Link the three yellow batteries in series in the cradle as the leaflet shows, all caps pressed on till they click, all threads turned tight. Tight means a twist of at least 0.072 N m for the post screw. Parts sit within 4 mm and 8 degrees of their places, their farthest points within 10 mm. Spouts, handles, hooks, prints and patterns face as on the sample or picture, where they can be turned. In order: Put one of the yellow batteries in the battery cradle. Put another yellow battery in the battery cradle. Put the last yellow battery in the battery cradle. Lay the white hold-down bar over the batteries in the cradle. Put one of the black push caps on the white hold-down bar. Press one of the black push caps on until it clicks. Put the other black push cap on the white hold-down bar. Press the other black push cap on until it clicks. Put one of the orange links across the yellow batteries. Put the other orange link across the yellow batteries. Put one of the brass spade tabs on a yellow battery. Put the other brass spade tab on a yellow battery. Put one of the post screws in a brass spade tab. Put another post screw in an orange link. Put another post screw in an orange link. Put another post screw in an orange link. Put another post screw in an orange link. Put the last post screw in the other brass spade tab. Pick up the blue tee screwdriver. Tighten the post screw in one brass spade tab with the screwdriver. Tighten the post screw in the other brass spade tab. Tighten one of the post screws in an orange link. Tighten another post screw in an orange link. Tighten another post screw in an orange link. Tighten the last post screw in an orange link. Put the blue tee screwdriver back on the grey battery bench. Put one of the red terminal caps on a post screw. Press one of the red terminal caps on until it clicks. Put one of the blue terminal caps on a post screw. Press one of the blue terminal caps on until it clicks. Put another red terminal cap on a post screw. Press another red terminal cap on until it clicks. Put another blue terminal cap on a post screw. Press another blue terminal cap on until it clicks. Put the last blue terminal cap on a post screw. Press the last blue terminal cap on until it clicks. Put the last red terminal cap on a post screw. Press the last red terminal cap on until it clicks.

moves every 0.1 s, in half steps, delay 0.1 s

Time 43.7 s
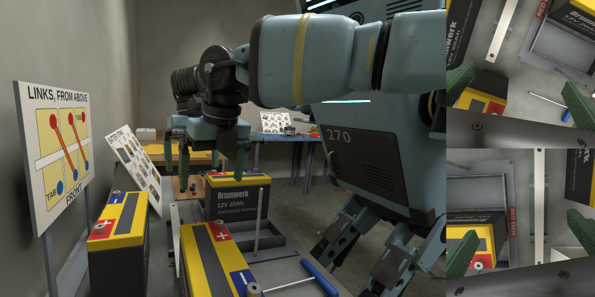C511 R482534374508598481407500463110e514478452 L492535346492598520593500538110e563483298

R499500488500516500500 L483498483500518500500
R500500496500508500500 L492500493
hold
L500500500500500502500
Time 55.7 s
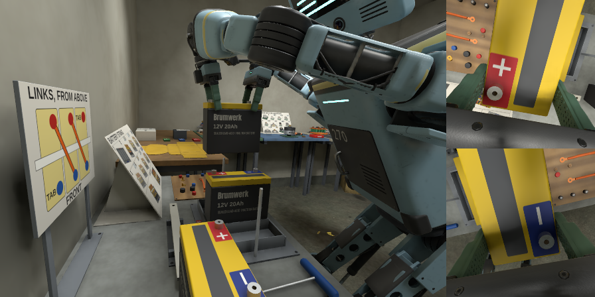C511 R520497426481598495474500597077e551442503 L491498417521598506527500404077e524465353

hold
L510474501
hold
hold
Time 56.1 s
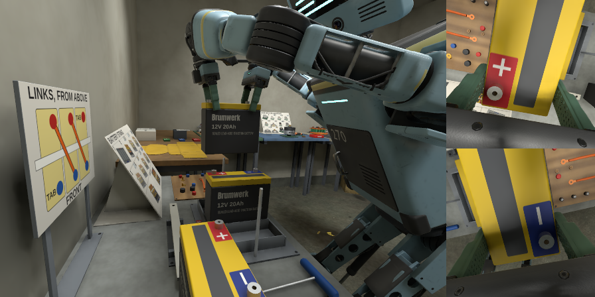C511 R520497426481598495474500597077e551442503 L492498417521598506527500404077e524465353

hold
R508484499 L504482498
R508490499500500500500 L506488496498500500500
R508500497498500500500 L504498494496498500500
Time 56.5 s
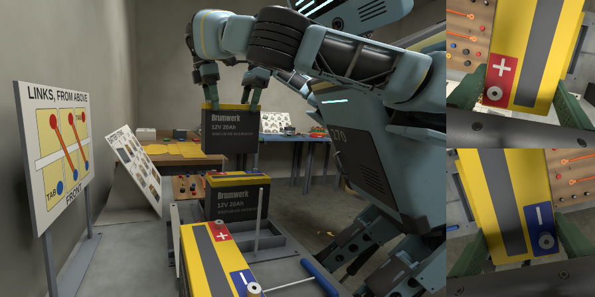C511 R520498426481598495474500597077e551442503 L491499417521598506527500404077e524465353

R508510495496498500500 L505508492494498500500
R508524495 L503522492494498502500
R508534495498500500500 L505532492496500500500
R508542495498500500500e486524499 L505540492496500500500
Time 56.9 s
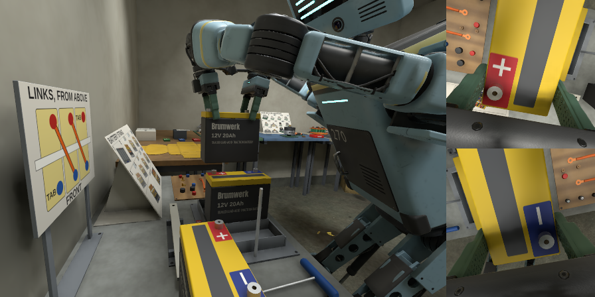C511 R519507425481598492474503596077e548447504 L491509416521598503528497404077e523470351

R510544495e486524497 L504544494e497528490
R512546495e486522495 L506546494e497530490
R512546495e487520491 L506546494e499528490
R510544495e487520491 L504544494e498524494
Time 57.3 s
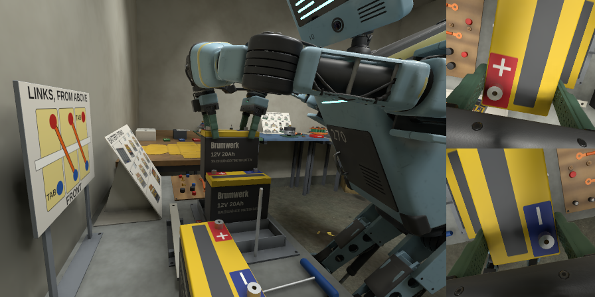C511 R520523424480598491474503596077e544454503 L492524415521598502528497404077e521478348

R510542497e487520491 L504542496e498524494
R512534497e490514493 L504534498e500520498
R512522497e492512493 L504522498e502512498
R512506499500498500500e496506496 L504506498e502504498
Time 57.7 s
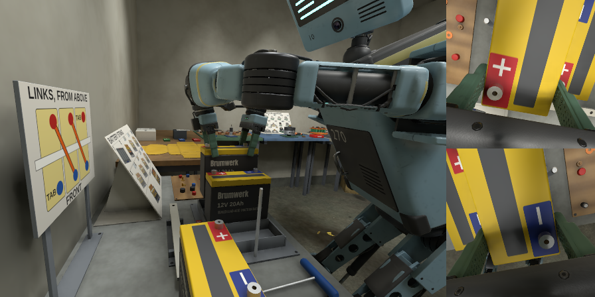C511 R520535423481598491474503597077e541460501 L492536414521598502527496404077e521485347

R510496499e498500496 L504494498e502498496
R510486499e500494498 L502484498e500492500
Re502492498 Le500490500
Re502490498 Le500488500
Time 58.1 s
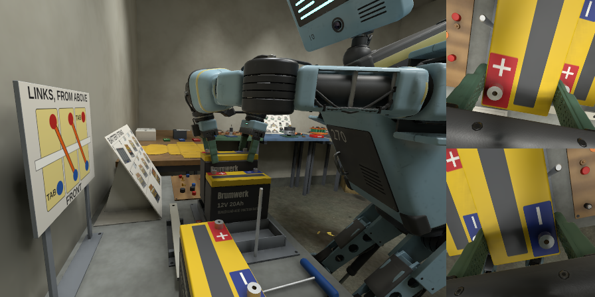C511 R520538423481598491474504596077e540461501 L492539414521598502528496404077e521486347

Re502490498 Le500488500
Re502490498 Le500490500
Re502490498 Le500490500
Re502490498 Le500490500
R510480499e502490498 L504478498e502490498
R510482499e502492498 L504480498e502492498
R512488499e500496496 L504486498498500502500e502494496
R510494499e498498496 L504490498e500496500
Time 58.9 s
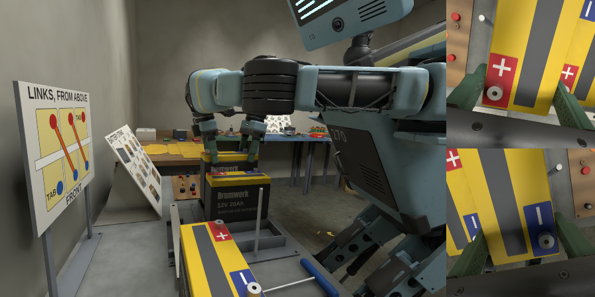C511 R520538423481598491474503596077e540462501 L492540414521598502528496404077e521487347

R510498497500500502500e496502494 L502496498e502498498
R510502497e496504494 L502500498e502500498
R510506499500498500500e496504494 L502504498e502502498
R510508499e496506494 L502506498e502504500
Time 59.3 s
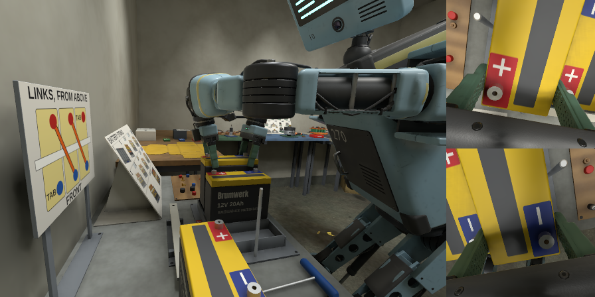C511 R520543423479597491474503596077e539464500 L492544414520598502528497404077e521489346

R512508499e496508494 L504506500e502504502
R512502499e496504494 L504500500e502500502
R512498499e498502494 L504496500e502498502
R512494499e498500494 L504492500e502498502
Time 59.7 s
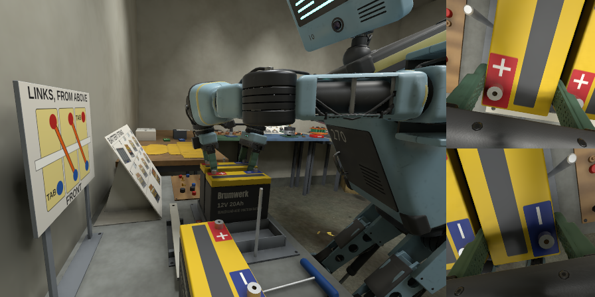C511 R520549423479597491474503596077e538468499 L492550413520598502528496404077e521492346

R510490499e498498496 L502490498e502496500
R510492499e500498498 L502492500498498500500e500496504
Re500500498 Le500496502
Re500500500 Le500496504
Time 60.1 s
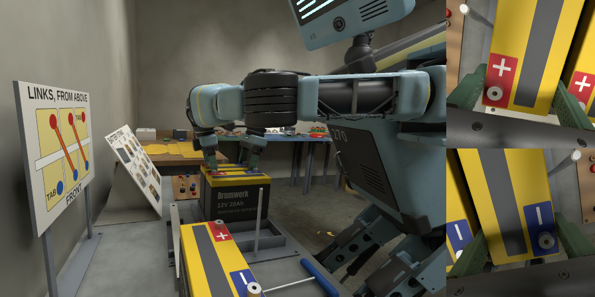C511 R520550422479597492474502596077e538468498 L492550413520598503528497404077e521492346

Re500500500 Le500496504
Re500500500 Le500494504
Re500500500 Le500494504
Re500500500 Le500496504
Re500500500 Le500496504
R504480500502500500500 L500480500500500500500
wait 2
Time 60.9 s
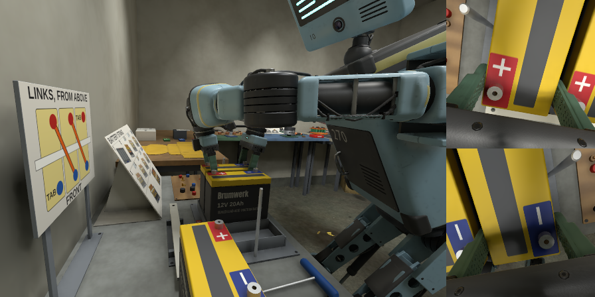C511 R520549422479598492474502596077e537468498 L492550413520598503528498404077e521492345

hold
hold
L502478500
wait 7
R504498500500500500510 L504496500500500500510
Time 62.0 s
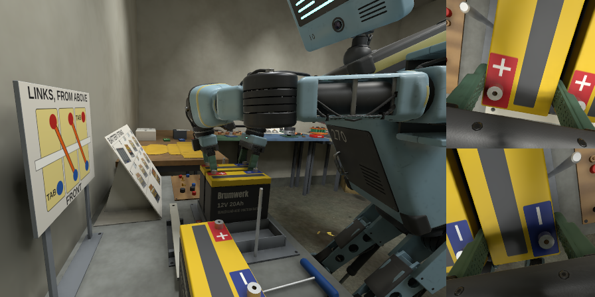C511 R520549422479598492473502596077e537468498 L492550413520598503528497404077e521492345

R504498500500500500504 L504496500500500500504
hold
L504506498
hold
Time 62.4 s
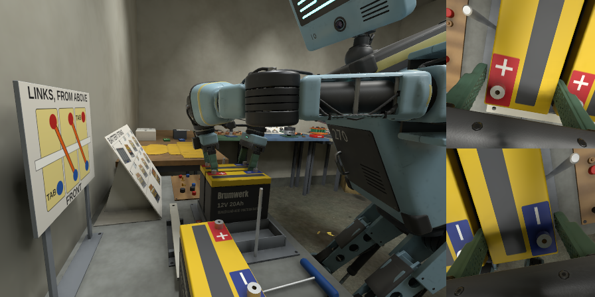C511 R520549423478597493473501596080e537467498 L492549413519598504528498404081e521492345

R508506499498500498500 L504510498498500500500
R510510499496500498500 L504514500496500500500
R510504499 L504508500
R510494499 L504496500
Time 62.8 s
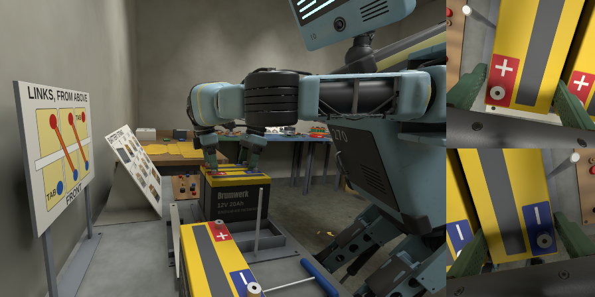C511 R520549423478597491474502596080e538468498 L492549413519598502528497404082e521492346

R510480499 L502482500
R508466499 L502466500
R502456498496496498500 L500452496498498500500
R496452496496492498529 L497444492498492500529
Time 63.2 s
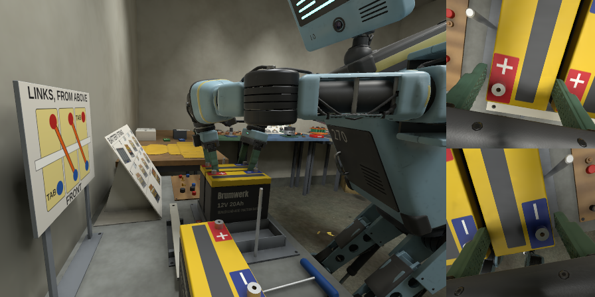C511 R520543422479597492472502596081e539465499 L492544413519598503529497404081e521490345

R480454495498482498500e509480509 L485456477498482500500
R462472496500468498500e504494502 L472474462500470500500
R443484490502456500500e498508498 L461484449502458500500e501488456
R433494486502450500500e491520489 L458492443502450500500e503492448
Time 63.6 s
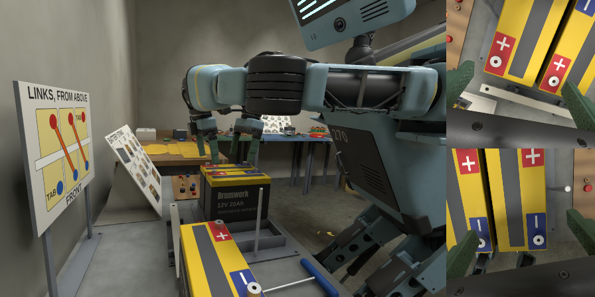C511 R512536421482598487452502588110e540463500 L487536406518598508549498413110e521486338

R427496483502446500500e485526481 L456498439502446500500e506498446
R423498483502444502500e484528475 L458498441502446500500e507500450
R419496481502444502500 L460496443502446500500e509498452
R417498479502444502500 L461498445502446500500
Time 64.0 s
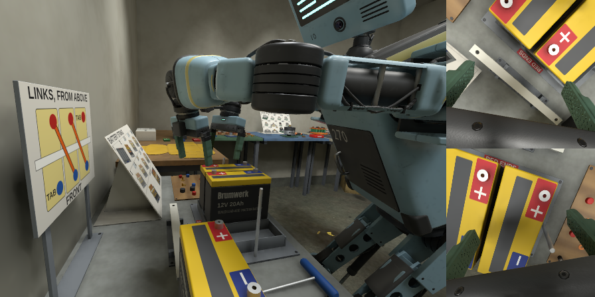C511 R495535417488598482421501561110e536469494 L478536393513598516580499440110e523486327

R421498477502448502500 L465498450500448500500
R425498477502452502500 L469496454500452502500
R441498482500462502500 L476498466500464502500
R463498488500476502500 L485498479500478500500
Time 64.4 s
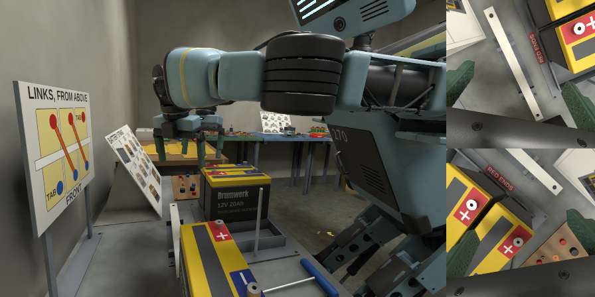C511 R480534412495598480404501529110e532476482 L471535383506598520596500471110e525486320

R480498495500488502500 L493498491500488500500
hold
hold
L500500500
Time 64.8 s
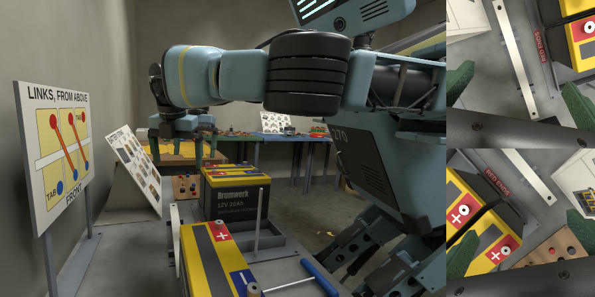C511 R478534411495598479403500524110e532477479 L471535382505598520597500476110e525486319

B500501506
B501503518
B502505533
B503506546
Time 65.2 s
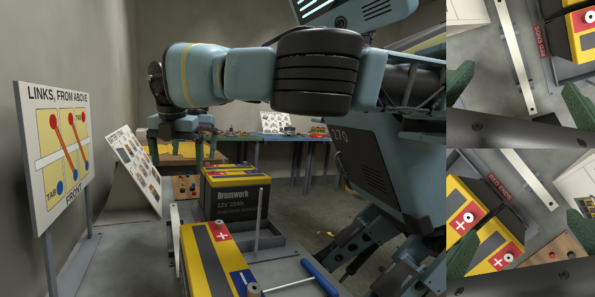C511 R477534403496598479402500519110e528477474 L472535373503598520598500481110e529486313

B504508556
B504509565
B504510570
B504511572
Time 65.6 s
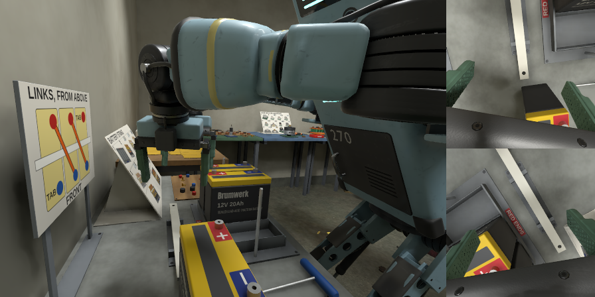C511 R479534370500598479400500500110e515477450 L479535340500598521600500500110e547486292

B504511571
B504510566
B503508558
B502506547
